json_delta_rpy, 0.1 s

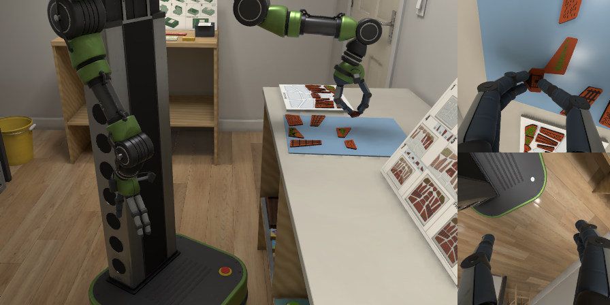R 57 -219 650, 12 -9 -99, 94 -32 14, 126, tips 0 -75 146, 12 74 147, -12 74 147. L 480 354 890, 25 9 -96, -84 -48 -26, 15, tips 0 15 144, 12 -16 146, -12 -18 146. Base. Camera 804 -941 1347, -46 77 -43, 85 52 1

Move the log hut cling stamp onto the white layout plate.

{"left": {"position": {"x": -16.2, "y": 22.0, "z": -0.5}, "rotation": {"roll": 1.3, "pitch": 0.1, "yaw": -0.1}, "grip": 0.00}}
